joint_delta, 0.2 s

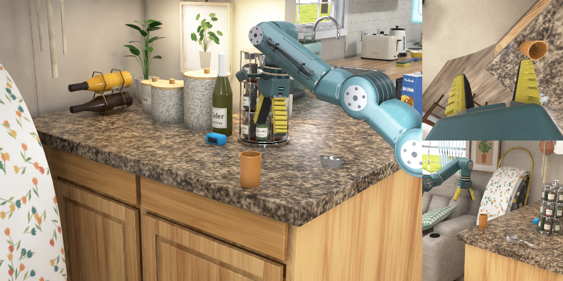R joints -86 28 83 7 5 -115 119, 73 489 1123, -8 4 -100, 50 87 0, 92. Torso joints 431. Base. Camera -1035 -299 1473, 72 64 -27, 66 -75 0

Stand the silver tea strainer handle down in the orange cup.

R499496504501500499501500 B523500500
